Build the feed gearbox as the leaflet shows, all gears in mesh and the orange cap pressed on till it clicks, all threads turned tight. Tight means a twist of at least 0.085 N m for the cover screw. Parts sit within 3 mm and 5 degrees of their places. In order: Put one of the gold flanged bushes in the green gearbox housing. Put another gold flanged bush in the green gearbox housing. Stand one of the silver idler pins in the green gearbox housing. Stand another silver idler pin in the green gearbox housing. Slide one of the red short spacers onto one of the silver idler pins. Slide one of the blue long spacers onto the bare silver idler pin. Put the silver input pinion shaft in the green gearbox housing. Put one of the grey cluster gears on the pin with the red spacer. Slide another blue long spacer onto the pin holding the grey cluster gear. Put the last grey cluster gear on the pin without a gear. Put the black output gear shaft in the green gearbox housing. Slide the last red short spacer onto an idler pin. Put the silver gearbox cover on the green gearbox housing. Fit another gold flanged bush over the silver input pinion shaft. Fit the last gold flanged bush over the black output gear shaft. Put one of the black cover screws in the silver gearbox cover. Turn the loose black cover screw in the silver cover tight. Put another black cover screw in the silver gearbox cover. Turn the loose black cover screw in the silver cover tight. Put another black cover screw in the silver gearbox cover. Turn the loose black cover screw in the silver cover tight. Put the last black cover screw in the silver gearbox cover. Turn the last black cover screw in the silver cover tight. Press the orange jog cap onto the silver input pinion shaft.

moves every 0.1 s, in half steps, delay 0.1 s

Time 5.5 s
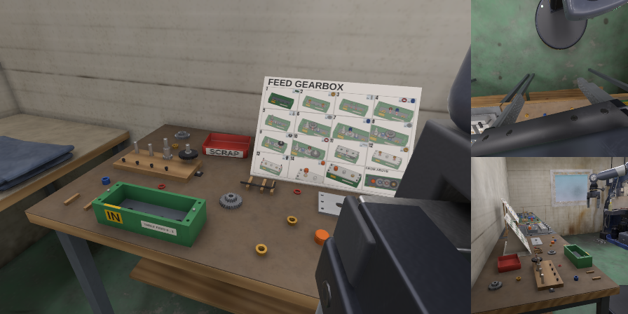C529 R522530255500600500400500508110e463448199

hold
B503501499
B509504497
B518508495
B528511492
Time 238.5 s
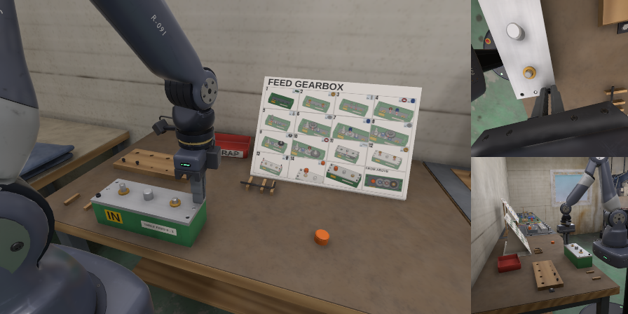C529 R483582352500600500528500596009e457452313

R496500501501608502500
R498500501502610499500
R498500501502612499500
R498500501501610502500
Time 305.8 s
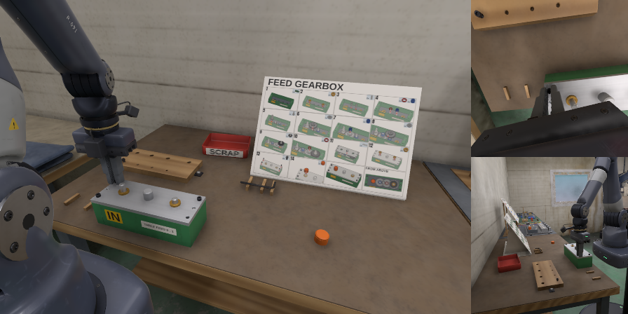C529 R432582366500600500599500489009e438453319

R500500500501588502500
R500500500500606500500
R500500500500608500500
R502500499500610500500
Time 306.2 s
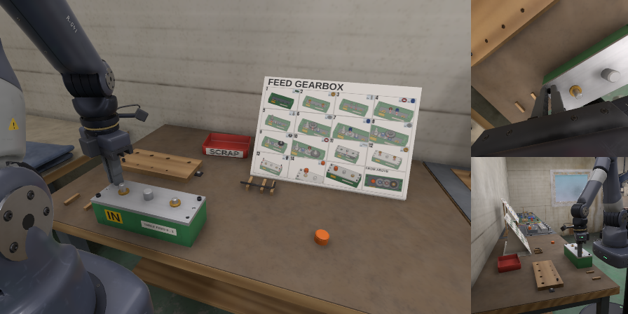C529 R432582366500600500579500439009e438453319

R502502499500610500500
R502502499500608500500
R501504497500608500500
R501504497500608500500
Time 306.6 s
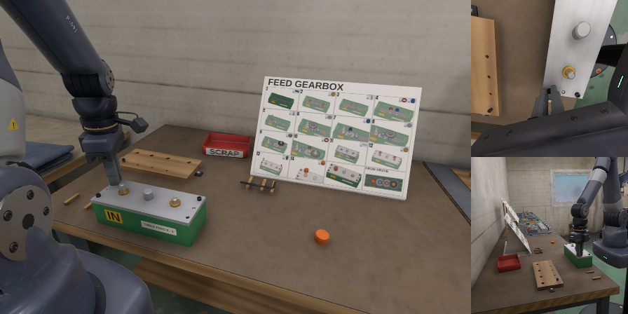C529 R432582366500600500508500400009e438453319

R501504497500610500500
R501506497500610500500
R501506497501610502500
R501506497501610502500
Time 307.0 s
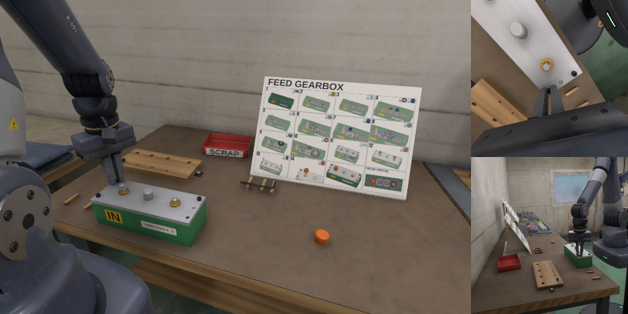C529 R432582367500600500432500427009e438453319

R501506497500608500500
R501506497500608500500
R501506497500610500500
R499506498500610500500
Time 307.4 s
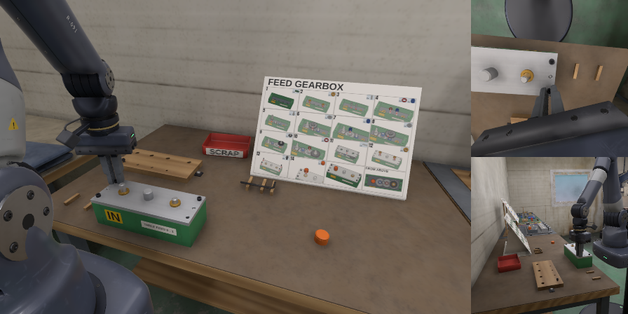C529 R432582367500600500400500501009e438453319

R499506498501608502500
R499508498501610502500
R499508498501610502500
R499508498501610502500
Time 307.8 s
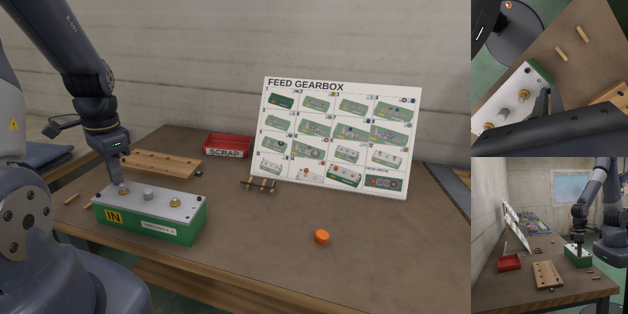C529 R432582367500600500433500574008e438453319

R499508498501608502500
R499508498501610502500
R499508498500610500500
R499508498500610500500
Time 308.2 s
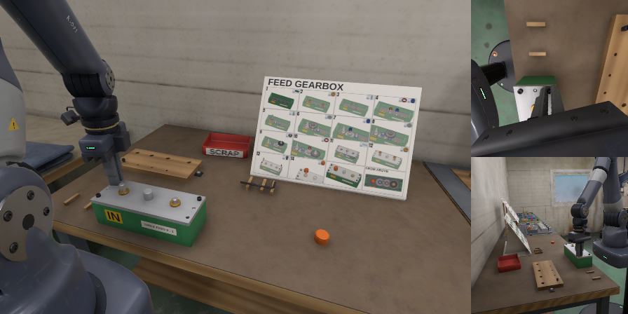C529 R432582366500600500509500600009e438453319

R499508498501612502500
R499508498501610502500
R499506498500602500500
R499504498500564500500
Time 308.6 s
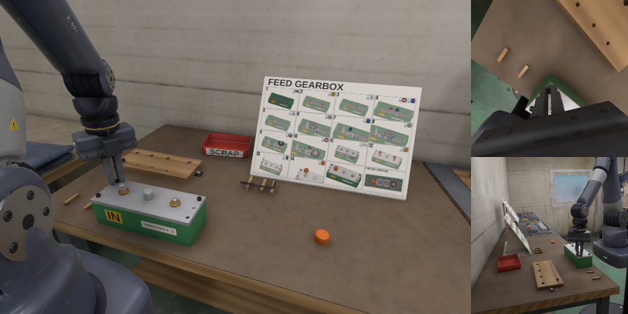C529 R432582366500600500580500560009e438453319

R499500498500524500500
hold
hold
R499500498500500500511
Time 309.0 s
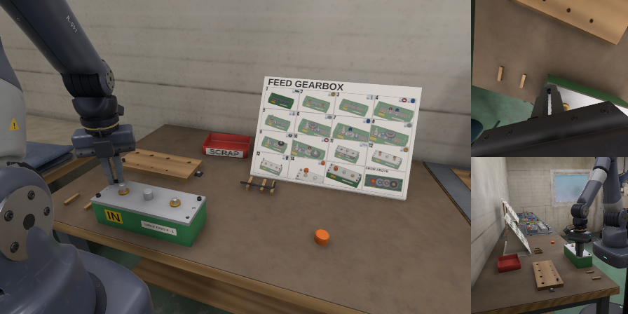C529 R432582366500600500594500535009e438453319

hold
hold
hold
hold
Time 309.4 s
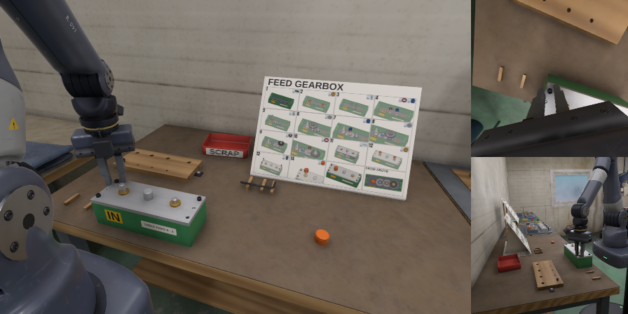C529 R432582366500600500594500535020e438453319

hold
R500478500500496500500
R498458505500488500500
R493460522501464502500
R488474536500442500510
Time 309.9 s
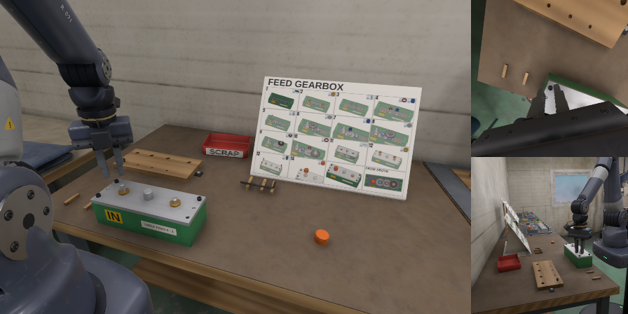C529 R432576368500600500591500542020e438452315

R486486542500432500500
R486494542500430500500
R486498542500430500500
R486500542500430500500
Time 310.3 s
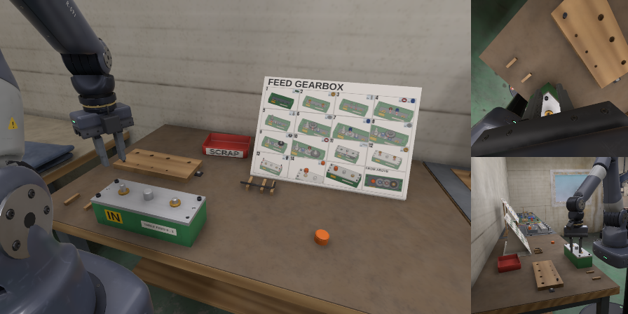C529 R428574377500600500558500581030e437453318

R486502542500430500500
R484504542503430501500
R484504542501430502500
R486506542500432500500
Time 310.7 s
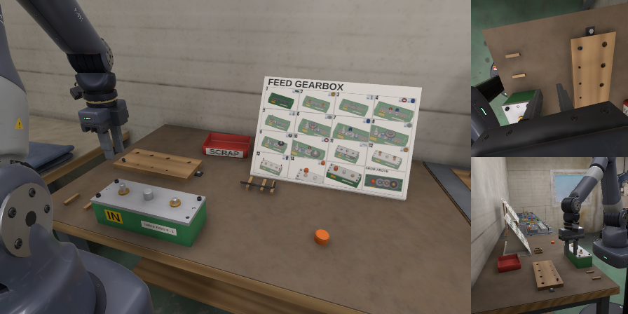C529 R424574386500600500508500600030e435456325

R486508542502430499500
R486510542502430499500
R486512542500430500500
R486514542500430500500
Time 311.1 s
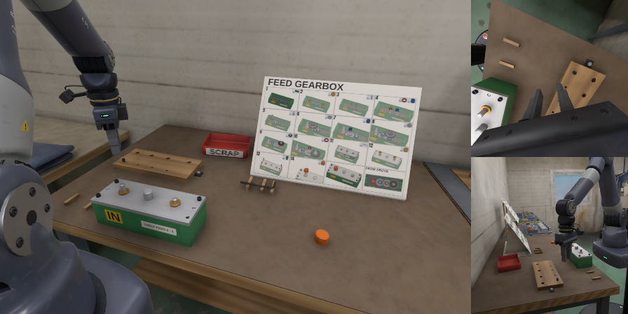C529 R421577396500600500457500590030e433460333

R486516542500430500500
R485520540500432500500
R487526539501434502500
R488530536503438501500
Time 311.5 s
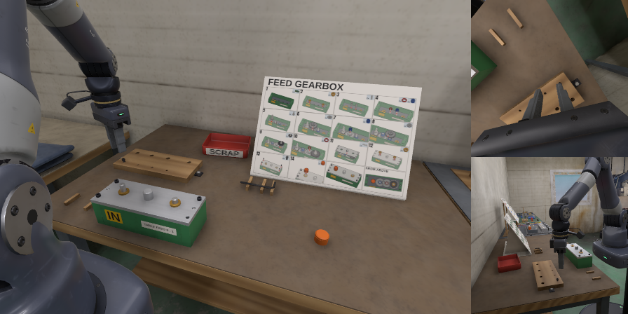C529 R417581405500600499417501556030e431465342

R491528527502454499500
R495524515500472500500
R498518507500486500500
R501512502
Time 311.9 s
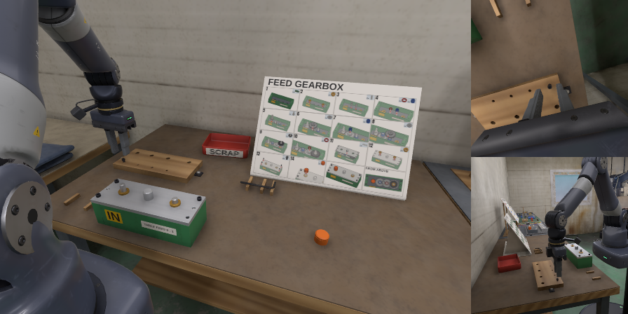C529 R415587410500600499404500528030e429471349

hold
R501500497
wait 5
R503498497
hold
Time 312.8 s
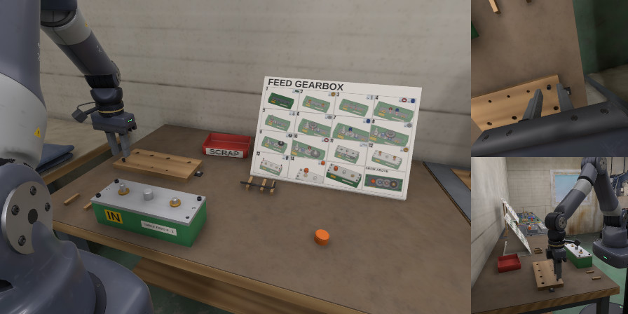C529 R415588411500600500404500527030e429472350

hold
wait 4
R502508499
R503518501
R503520501500498500500
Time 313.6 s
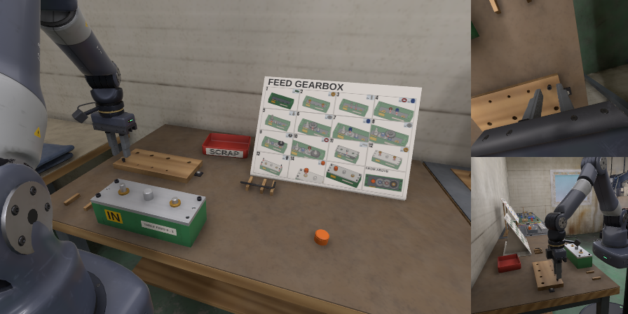C529 R415589411500600500404500527030e429472350

R503518501
R502510499
hold
hold
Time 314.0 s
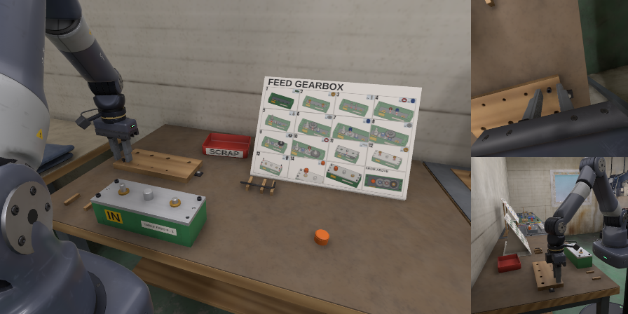C529 R415593411500600500404500526030e429474352

R501498497500500500470
hold
hold
hold
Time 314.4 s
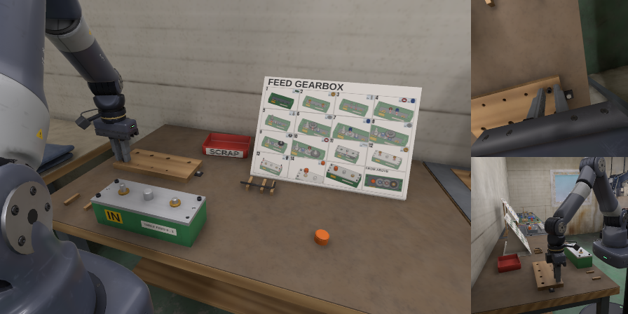C529 R415593411500600500404500526015e428474352

hold
hold
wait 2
R503470497
R507442491501494502500
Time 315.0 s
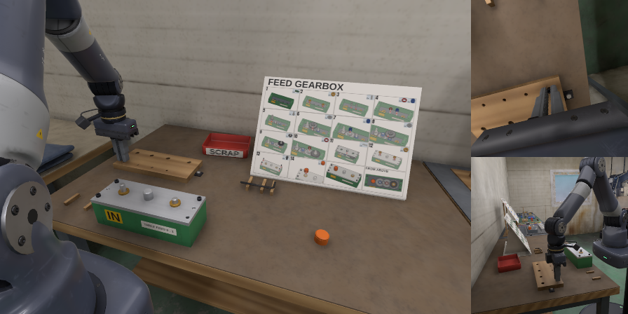C529 R415593411500600500404501526008e428474352

R522432473501476502500
R540436453500456500500
R554446438499442498500
R558458432499436498500
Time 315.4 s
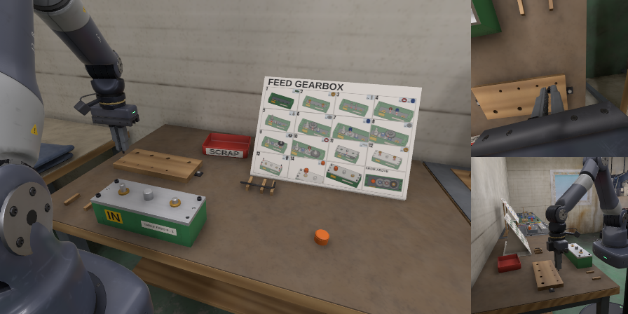C529 R418582407500600500401500514008e432466342

R559466429500434500500
R561472428500432500500
R562478430499432498500
R562482430499432498500
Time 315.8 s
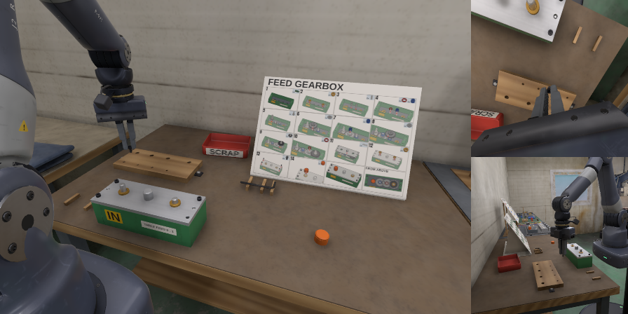C529 R433572391499600500409500459008e439456328

R561484428499432498500
R560486431499432498500
R560490431499430498500
R562492430499430498500
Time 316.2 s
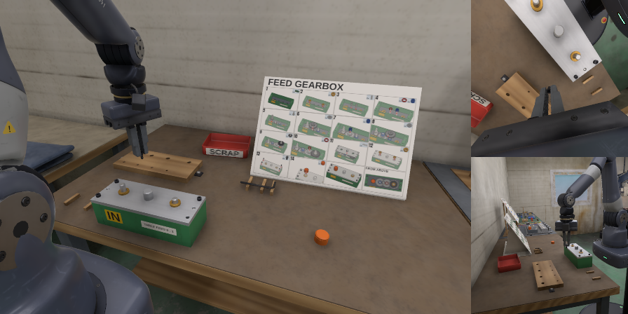C529 R446569376500600500441500419008e443451314

R560494431499432498500
R561496428499432498500
R560500431499432498500
R562502430499430498500
